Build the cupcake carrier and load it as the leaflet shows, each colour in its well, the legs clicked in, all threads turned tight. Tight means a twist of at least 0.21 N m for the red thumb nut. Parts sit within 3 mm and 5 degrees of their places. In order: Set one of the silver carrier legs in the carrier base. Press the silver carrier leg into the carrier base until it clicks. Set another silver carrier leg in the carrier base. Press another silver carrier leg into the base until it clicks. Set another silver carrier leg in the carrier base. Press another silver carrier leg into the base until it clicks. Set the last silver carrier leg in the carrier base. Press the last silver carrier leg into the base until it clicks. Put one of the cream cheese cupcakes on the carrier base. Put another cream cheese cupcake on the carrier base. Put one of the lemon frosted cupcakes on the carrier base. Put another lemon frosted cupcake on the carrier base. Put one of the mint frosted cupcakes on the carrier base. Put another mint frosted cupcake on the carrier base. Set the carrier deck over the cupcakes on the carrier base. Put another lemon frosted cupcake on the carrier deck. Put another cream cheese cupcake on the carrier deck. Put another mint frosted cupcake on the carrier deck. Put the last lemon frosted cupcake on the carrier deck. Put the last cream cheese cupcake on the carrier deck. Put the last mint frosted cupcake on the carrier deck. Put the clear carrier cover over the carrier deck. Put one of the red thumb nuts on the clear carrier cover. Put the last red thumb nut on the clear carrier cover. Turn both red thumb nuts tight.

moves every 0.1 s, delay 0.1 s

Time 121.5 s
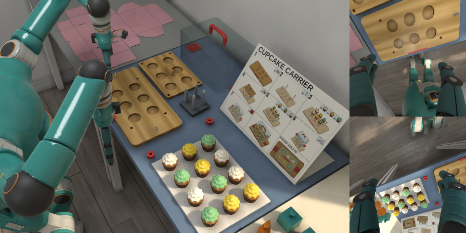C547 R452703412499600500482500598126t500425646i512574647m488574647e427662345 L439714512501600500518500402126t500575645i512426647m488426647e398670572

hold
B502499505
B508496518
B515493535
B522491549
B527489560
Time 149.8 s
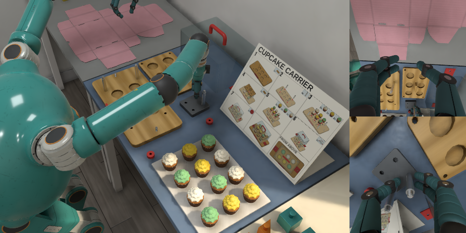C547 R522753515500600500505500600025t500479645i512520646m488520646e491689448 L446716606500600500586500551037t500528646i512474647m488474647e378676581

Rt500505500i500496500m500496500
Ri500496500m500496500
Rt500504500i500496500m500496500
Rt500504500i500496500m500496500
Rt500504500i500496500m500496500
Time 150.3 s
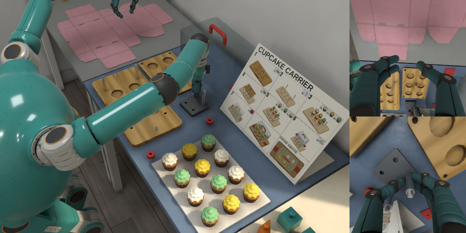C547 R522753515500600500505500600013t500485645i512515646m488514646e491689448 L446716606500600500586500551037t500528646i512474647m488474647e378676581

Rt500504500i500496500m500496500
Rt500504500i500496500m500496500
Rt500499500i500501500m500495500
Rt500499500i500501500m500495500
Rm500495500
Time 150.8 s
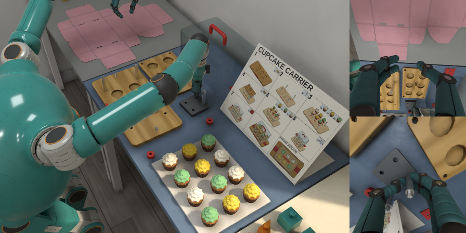C547 R522753515500600500505500600006t500488646i512512647m488509647e491689448 L446716606500600500586500551037t500528646i512474647m488474647e378676581

Rt500504499i500497499m500499499
Rt500506498i500495499m500497498
Rt500505498i500496499m500498498
R500498500t500505498m500497498
R499484499t500505498i500495498
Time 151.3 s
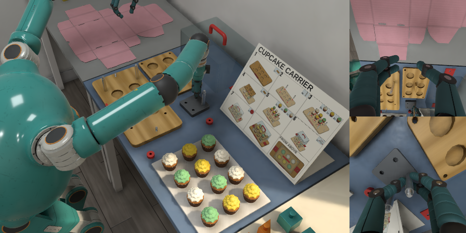C547 R522753515500600500505500600004t500489645i512512647m488507646e491688448 L446716606500600500586500551037t500528646i512474647m488474647e378676581

R497470498
R484469489t500505498i500494498
R469479479500499500500e508472465
R461490473t500506498e508473460
R457498471t500507497i500494497m500497499e506479462
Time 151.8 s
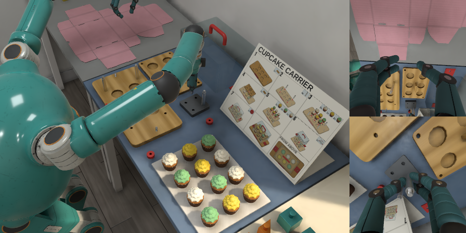C547 R515741510500600500504500600003t500489645i512511647m488507645e492679439 L446716606500600500586500551037t500528646i512474647m488474647e378676581

R455502470i500493497e504483465
R455503469t500507497i500492497m500496499e502486469
R456502470e500486471
R456502470t500507497m500497499
R455502470500499501500
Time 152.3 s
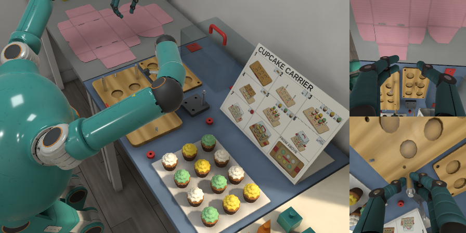C547 R489742492500600500504500600002t500490645i512511646m488506646e493668419 L446716606500600500586500551037t500528646i512474647m488474647e378676581

R455503470e497490481
R456503470e495489485
R458504471e496491488
R467511478
R479516486
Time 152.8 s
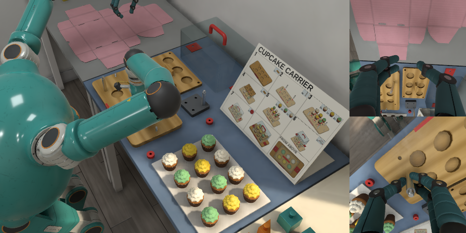C547 R467744478500600501504499600002t500490645i512511647m488506646e492664411 L446716606500600500586500551037t500528646i512474647m488474647e378676581

R490512493t500506498m500499500
Rt500505498i500494497m500500501
R499500500
Rm500499499
hold
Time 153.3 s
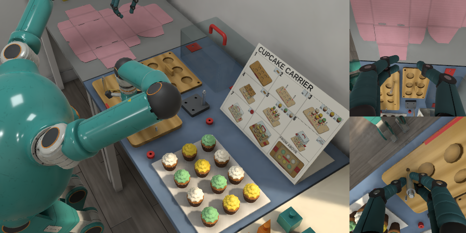C547 R461748474499600500504500600003t500490645i512512646m488507647e492664412 L446716606500600500586500551037t500528646i512474647m488474647e378676581

R498503499501500498500
R495506498502500497500
R496507498502500498500
R499506499
R500506500
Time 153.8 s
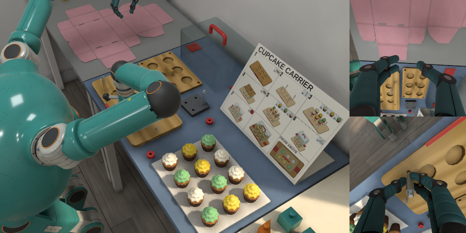C547 R459750473502600502504498600003t500490645i512512646m488507646e492664412 L446716606500600500586500551037t500528646i512474647m488474647e378676581

R500506500
R500504500
hold
hold
Rt500504498i500495498m500499500
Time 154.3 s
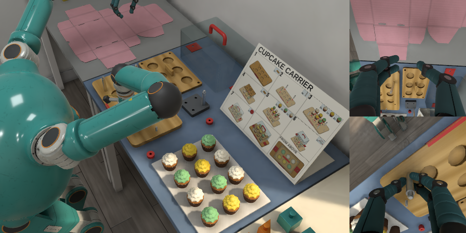C547 R459753473502600503504497600003t500490645i512512646m488507646e493666413 L446716606500600500586500551037t500528646i512474647m488474647e378676581

R500500500t500501500i500498500m500499500
Rt500499500i500501500m500501500
Rt500498500i500502500m500502500
Rt500497500i500503500m500504500
Rt500496500i500504500m500505500
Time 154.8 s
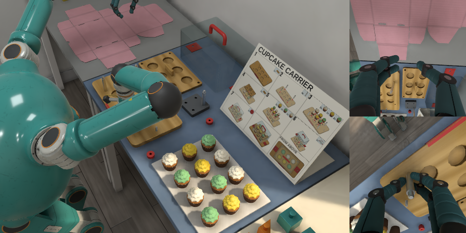C547 R459753473502600503504497600007t500488645i512514646m488508646e493666413 L446716606500600500586500551037t500528646i512474647m488474647e378676581

Rt500493500i500508500m500512500
Rt500494500
Ri500502500m500507500
Rt500498500m500502501
R500498500
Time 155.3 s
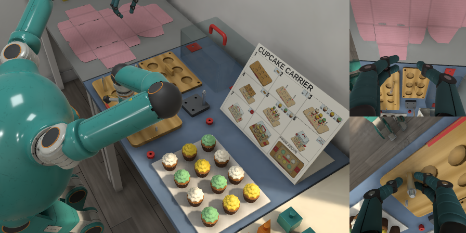C547 R459753473502600503504497600022t500480645i512520646m488519646e493666413 L446716606500600500586500551037t500528646i512474647m488474647e378676581

R500485500
R500471500e493486488
R500465499e491484486
R500467502e492487491
R500480513498500501500e495492508
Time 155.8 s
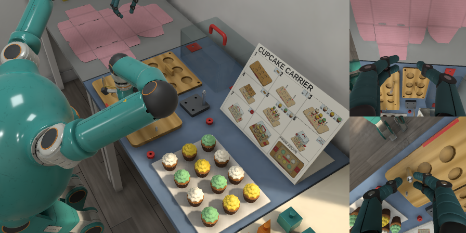C547 R459739473502600503504497600022t500480645i512519646m488519647e489660408 L446716606500600500586500551037t500528646i512474647m488474647e378676581

R499494522497500503500
R499503517
R500506506
R500508500
R500509499
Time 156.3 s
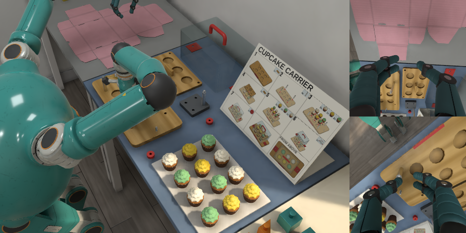C547 R459739480500600500504500600021t500482644i512519646m488519647e489660415 L446716606500600500586500551037t500528646i512474647m488474647e378676581

R500513500t500498501
R500515500t500495503
R500515500
Rt500495504
Rt500494504
Rt500493505
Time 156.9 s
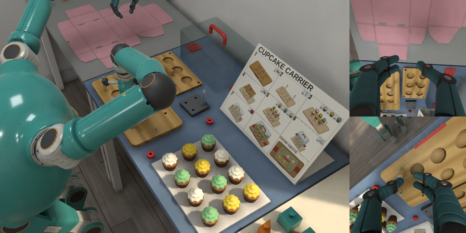C547 R459739479500600499504501600019t500483643i512519646m488519647e489660416 L446716606500600500586500551037t500528646i512474647m488474647e378676581

R501512501t500489505i500503500m500503500
R502499501t500488505
R506485501t500487505i500502500
R521480507e499497491
R537484513t500502499e502502495
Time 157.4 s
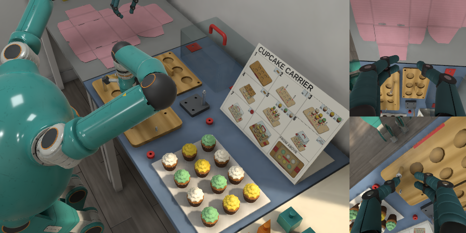C547 R461735481500600500504500600033t500471648i512522646m488522647e489660414 L446716606500600500586500551037t500528646i512474647m488474647e378676581

R546493516t500506497e505508500
R549500517e506511505
R550502518e506512509
R550502518e505511512
R549502518
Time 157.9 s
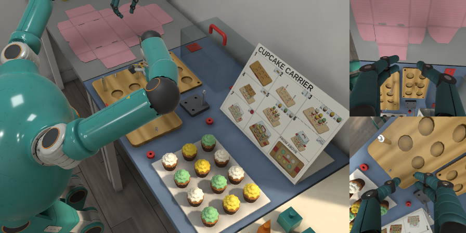C547 R487733489499600500504500600029t500477645i512522646m488522647e492665417 L446716606500600500586500551037t500528646i512474647m488474647e378676581

R548503518
R549503518
R549503518
R549504518e499515529
R547505517e497516532
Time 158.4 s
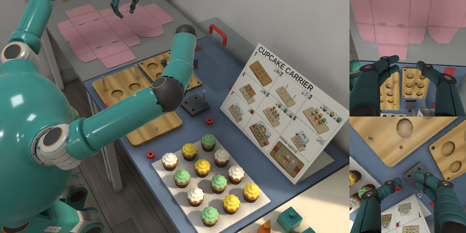C547 R514734499499600500503500600028t500477645i512522646m488522647e494674430 L446716606500600500586500551037t500528646i512474647m488474647e378676581

R538508514e496516529
R527511510
R514508505
R505502502
R501499501500500500500
